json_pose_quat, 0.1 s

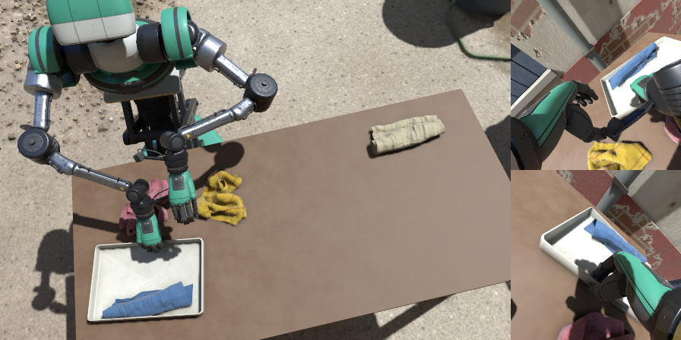R 606 37 825, 4 0 -100, 100 3 4, 0, tips 16 39 124, 21 53 126, 4 53 125, -13 52 121, -27 52 109. L 561 147 984, 17 0 -99, -99 1 -17, 62, tips 15 -8 124, 21 -85 125, 4 -85 125, -13 -86 121, -27 -85 110. Base. Camera 1014 395 2154, -42 -1 -91, 12 99 -7
{"right": {"position": [0.606, 0.037, 0.825], "rotation": [0.014, 0.697, 0.717, 0.012], "gripper": 0.000, "thumb": [0.016, 0.039, 0.124], "index": [0.021, 0.053, 0.126], "middle": [0.004, 0.053, 0.125], "ring": [-0.013, 0.052, 0.121], "little": [-0.027, 0.052, 0.109]}, "left": {"position": [0.561, 0.147, 0.984], "rotation": [0.058, -0.701, 0.708, -0.061], "gripper": 0.062, "thumb": [0.015, -0.008, 0.124], "index": [0.021, -0.085, 0.125], "middle": [0.004, -0.085, 0.125], "ring": [-0.013, -0.086, 0.121], "little": [-0.027, -0.085, 0.110]}, "base": [0.000, 0.000, 0.000]}

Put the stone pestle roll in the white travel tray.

{"right": {"position": [0.608, 0.037, 0.826], "rotation": [0.014, 0.684, 0.729, 0.012], "thumb": [0.017, 0.056, 0.117], "index": [0.020, 0.043, 0.122], "middle": [0.004, 0.049, 0.124], "ring": [-0.012, 0.050, 0.121]}, "left": {"index": [0.021, -0.086, 0.125], "middle": [0.004, -0.086, 0.125], "ring": [-0.013, -0.086, 0.122], "little": [-0.028, -0.089, 0.109]}}
